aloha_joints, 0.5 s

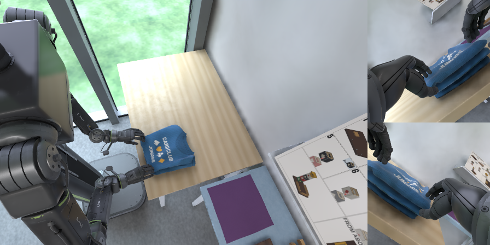R joints 1 42 -86 93 -81 -69 130, 285 -146 870, 60 13 -79, 79 5 61, 34, tips 12 16 105, 17 63 105, 3 63 105, -10 63 102, -23 65 92. L joints -17 17 -58 85 -101 -49 118, 283 6 870, 60 -16 -79, -78 10 -61, 35, tips 13 -16 104, 17 -63 105, 3 -63 105, -11 -63 103, -23 -65 92. Torso joints 941. Base. Camera 300 -397 1803, 22 42 -88, 94 -32 9
[-0.304, 0.294, -1.011, 1.491, -1.762, -0.854, 2.059, 0.43, 0.013, -0.016, 0.104, 0.017, -0.063, 0.105, 0.003, -0.063, 0.105, -0.011, -0.063, 0.103, -0.023, -0.065, 0.092, 0.021, 0.733, -1.494, 1.628, -1.420, -1.210, 2.269, 0.42, 0.012, 0.016, 0.105, 0.017, 0.063, 0.105, 0.003, 0.063, 0.105, -0.010, 0.063, 0.102, -0.023, 0.065, 0.092, 0.941, 0.000, 0.000, 0.000]

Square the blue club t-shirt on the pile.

[-0.430, 0.343, -0.951, 1.727, -1.587, -0.787, 1.806, 0.56, 0.013, -0.010, 0.104, 0.018, -0.068, 0.105, 0.003, -0.069, 0.105, -0.011, -0.069, 0.102, -0.023, -0.070, 0.092, -0.043, 0.844, -1.458, 1.848, -1.333, -1.184, 2.137, 0.55, 0.012, 0.010, 0.105, 0.017, 0.069, 0.105, 0.003, 0.068, 0.105, -0.010, 0.069, 0.102, -0.023, 0.070, 0.092, 0.940, 0.000, 0.000, 0.000]
